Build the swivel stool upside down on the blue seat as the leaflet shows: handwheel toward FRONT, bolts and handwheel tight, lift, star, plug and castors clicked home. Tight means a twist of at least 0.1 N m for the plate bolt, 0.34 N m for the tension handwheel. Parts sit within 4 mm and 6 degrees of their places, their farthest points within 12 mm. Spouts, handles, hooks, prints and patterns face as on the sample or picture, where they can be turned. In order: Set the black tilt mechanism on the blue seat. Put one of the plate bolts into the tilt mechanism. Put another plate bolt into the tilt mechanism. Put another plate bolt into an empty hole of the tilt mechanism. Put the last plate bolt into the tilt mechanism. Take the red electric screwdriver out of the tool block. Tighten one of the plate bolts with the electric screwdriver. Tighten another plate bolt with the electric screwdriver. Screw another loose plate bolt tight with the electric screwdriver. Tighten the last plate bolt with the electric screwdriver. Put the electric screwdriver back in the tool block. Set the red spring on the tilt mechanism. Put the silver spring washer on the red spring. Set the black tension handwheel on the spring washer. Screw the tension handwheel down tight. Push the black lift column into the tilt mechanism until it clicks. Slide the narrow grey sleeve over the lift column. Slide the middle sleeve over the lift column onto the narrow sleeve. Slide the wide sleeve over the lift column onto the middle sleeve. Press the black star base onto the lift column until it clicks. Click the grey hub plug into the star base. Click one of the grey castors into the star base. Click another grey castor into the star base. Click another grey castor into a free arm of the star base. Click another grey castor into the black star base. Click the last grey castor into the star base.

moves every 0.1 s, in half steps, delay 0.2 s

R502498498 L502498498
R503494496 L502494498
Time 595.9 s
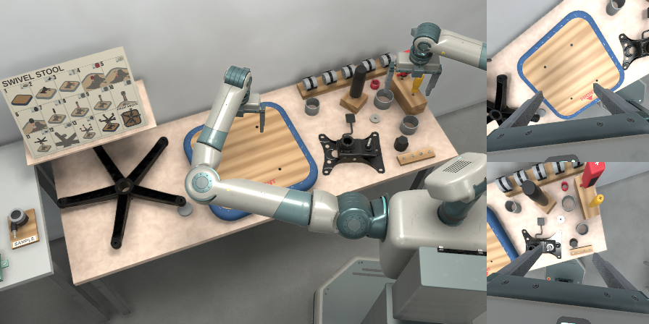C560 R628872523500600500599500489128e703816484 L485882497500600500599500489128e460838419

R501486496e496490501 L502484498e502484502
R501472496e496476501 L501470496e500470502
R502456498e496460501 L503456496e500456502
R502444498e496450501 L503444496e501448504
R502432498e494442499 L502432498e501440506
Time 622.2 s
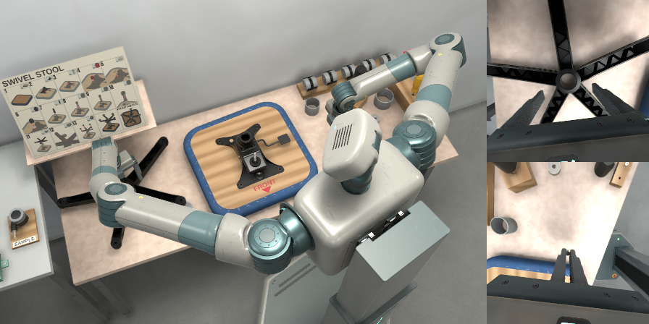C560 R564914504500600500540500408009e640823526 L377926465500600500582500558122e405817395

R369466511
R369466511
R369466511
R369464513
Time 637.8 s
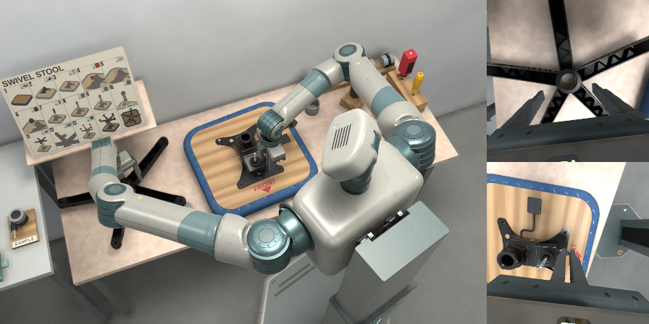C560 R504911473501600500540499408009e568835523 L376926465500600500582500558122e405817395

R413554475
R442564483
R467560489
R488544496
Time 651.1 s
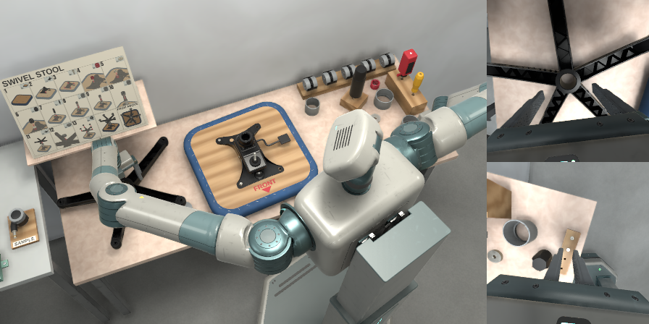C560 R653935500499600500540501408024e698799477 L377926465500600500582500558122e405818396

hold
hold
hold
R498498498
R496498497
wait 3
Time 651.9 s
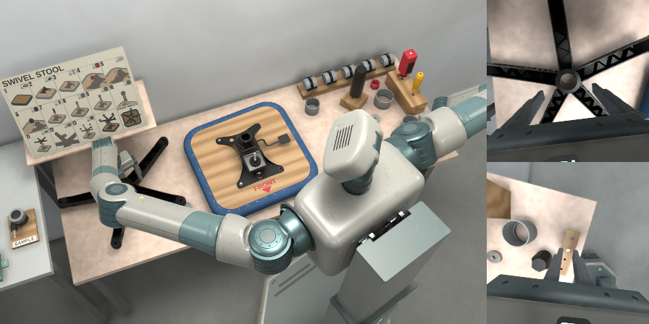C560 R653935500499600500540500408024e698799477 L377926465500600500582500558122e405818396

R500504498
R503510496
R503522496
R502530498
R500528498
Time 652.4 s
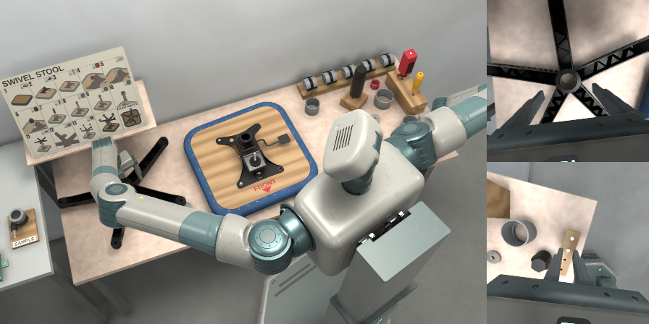C560 R653937500499600500540501408024e697800478 L377926465500600500582500558122e405818396

R500520498
R500510498500500498500
R500504498
hold
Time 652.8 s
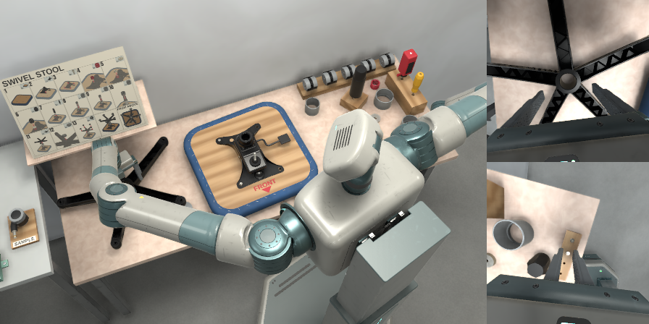C560 R653941500500600500540500408024e696802481 L377926465500600500582500558122e405818396

R500498498500500500500
hold
R500498498500500500476
hold
hold
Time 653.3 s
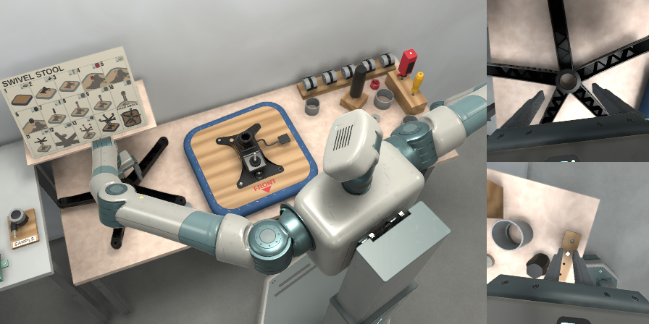C560 R653941500500600500540500408023e696803481 L377926465500600500582500558122e405818396

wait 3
R500494498
R500490498
R500482498
R500476498
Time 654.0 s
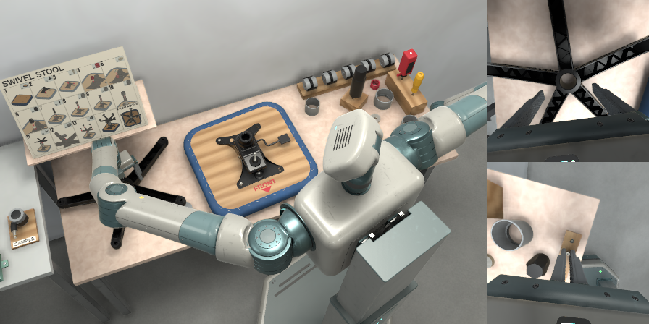C560 R653941500500600500540500408009e696802481 L377926465500600500582500558122e405818396

R500468498
R496462499
R486460498
R472460496
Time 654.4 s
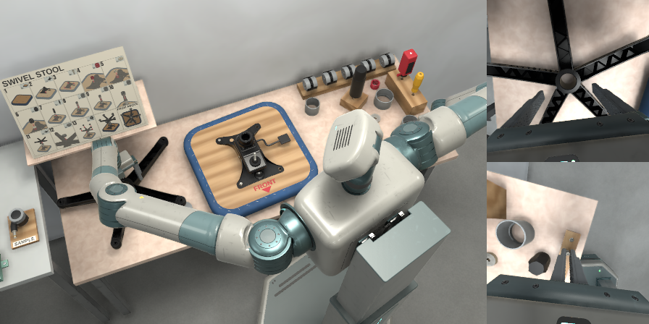C560 R653937500500600500540500408009e697799478 L377926465500600500582500558122e405818396

R445462492
R419466490
R391472488
R375478486
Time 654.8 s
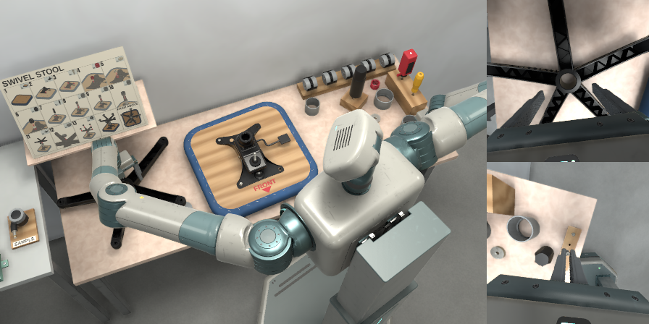C560 R647930500500600500540500408009e698799478 L377926465500600500582500558122e405818396

R367482487
R363486486
R363488484e423560598
R363488484
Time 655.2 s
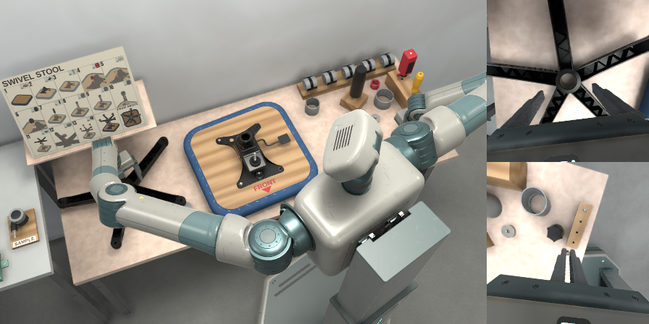C560 R626927498501600500540500408009e690808490 L377926465500600500582500558122e405818396

R363488484
R363488484
R361488482
R363488480500500502500e367554584
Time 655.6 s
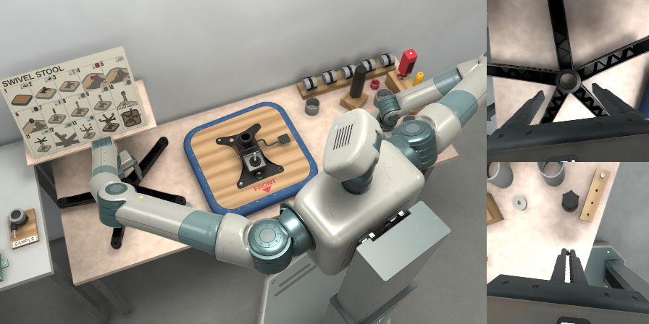C560 R602925495500600500540500408009e673818507 L377926465500600500582500558122e405817396

R364488478e359546579
R364488478
R364488476
R364490476
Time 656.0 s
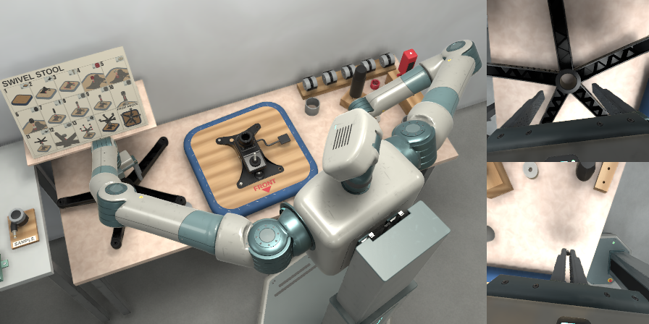C560 R578923492500600500540500408009e649827521 L377926465500600500582500558122e405817396

R364492476
R364494476e344530528
R364496476e344524518
R364498476e351518511
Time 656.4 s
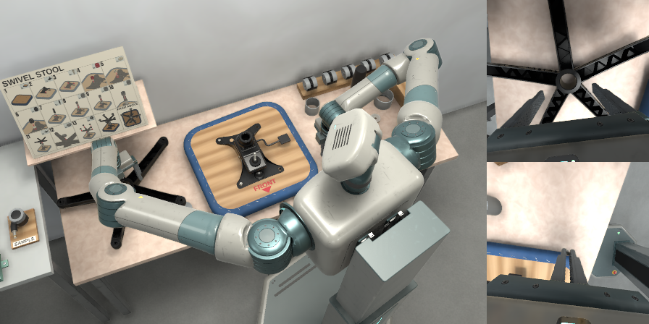C560 R554922489500600500540500408009e623834528 L376926465500600500582500558122e405817395

R370502477
R382506479
R405512484
R431514488
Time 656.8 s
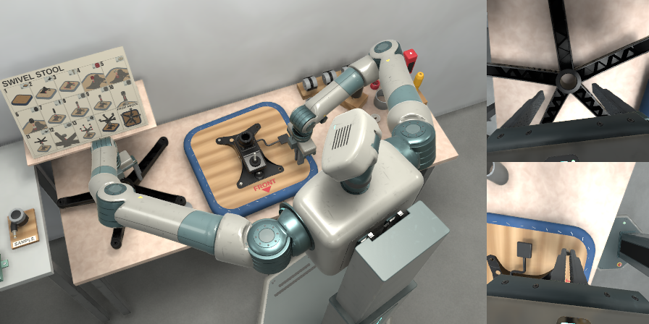C560 R531922485500600500540500408009e598838529 L376926465500600500582500558122e405817395

R461514492
R482512495
hold
R502502498500500500500
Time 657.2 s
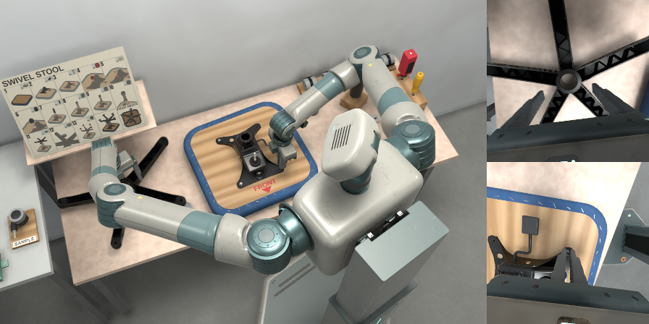C560 R519925483500600500540500408009e589840527 L376926465500600500582500558122e405817395

R502500500
hold
hold
hold
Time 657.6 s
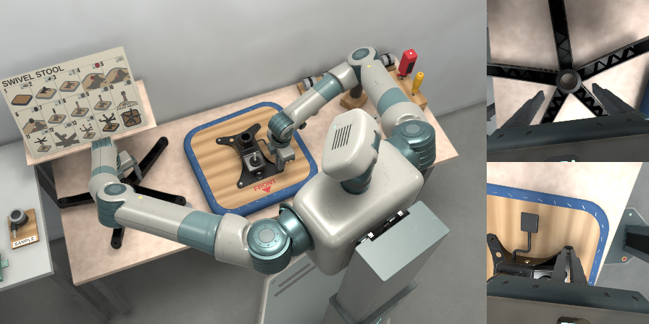C560 R518926483500600500540500408009e589841527 L376926465500600500582500558122e405817395

hold
hold
R504498499
hold
R504498501
R504498501
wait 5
R502502500
R502504500
R502508500
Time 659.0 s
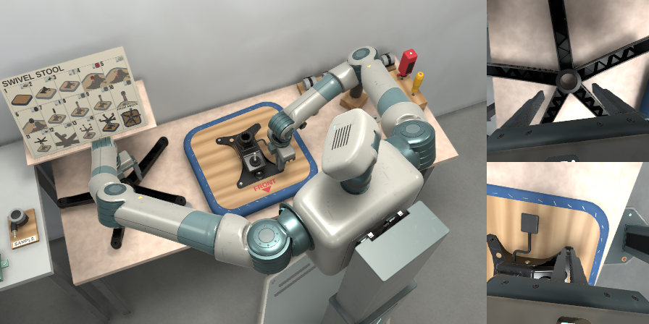C560 R519925483500600500540500408009e589841527 L376926465500600500582500558122e405817395

R502510498
R502512498
R502512498
R502498498
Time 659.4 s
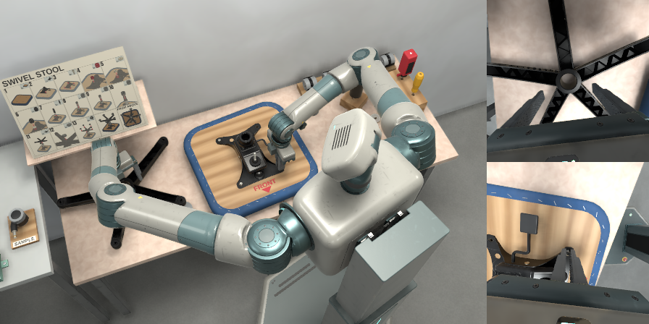C560 R519927483500600500540500408009e589841526 L376926465500600500582500558122e405817395

hold
hold
hold
hold
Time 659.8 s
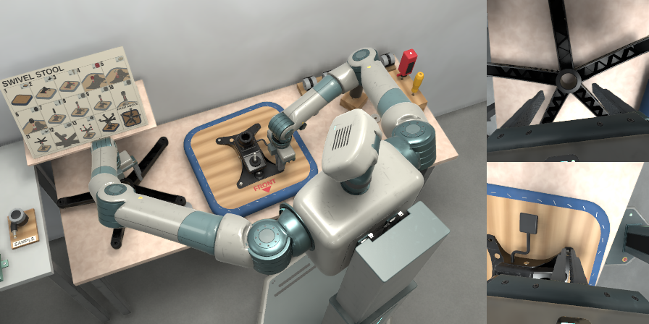C560 R519927483500600500540500408009e589841526 L376926465500600500582500558122e405817395

hold
R502500500
R502502500
R502506500
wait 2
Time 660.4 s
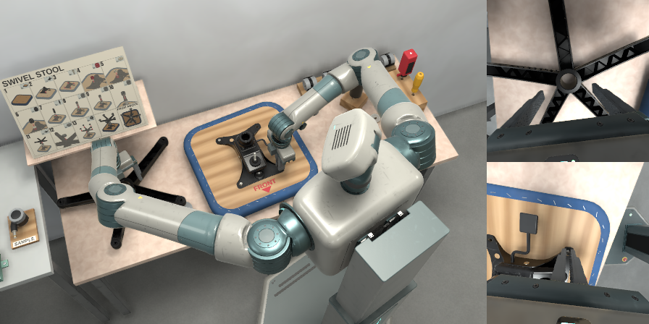C560 R519927483500600500540500408009e589841526 L376926465500600500582500558122e405817395

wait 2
R502504500
R504504499
R502504498
R500504498
R500504500
hold
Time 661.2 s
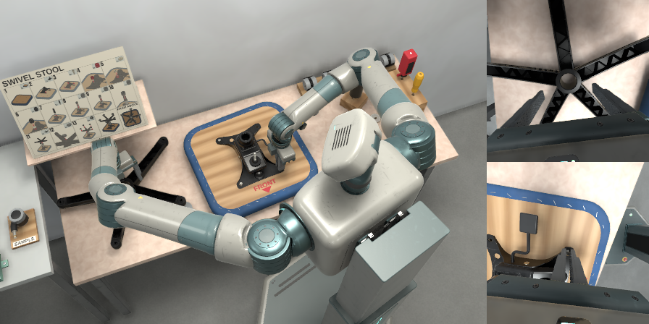C560 R519927483500600500540500408009e589841526 L376926465500600500582500558122e405817395

R502504502
hold
R504504503
hold
R508504501
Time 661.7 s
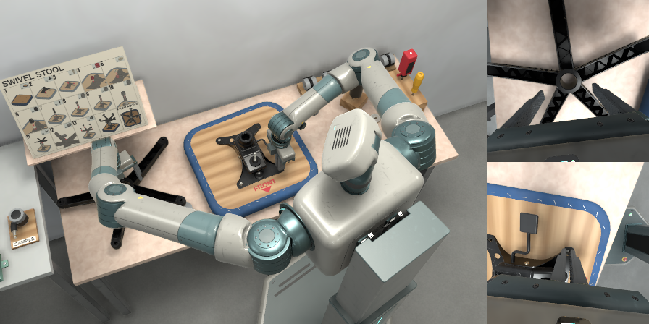C560 R519927483500600500540500408009e589841526 L376926465500600500582500558122e405817395

R508506499
R508504497
R507506495
R505504495
R503506494
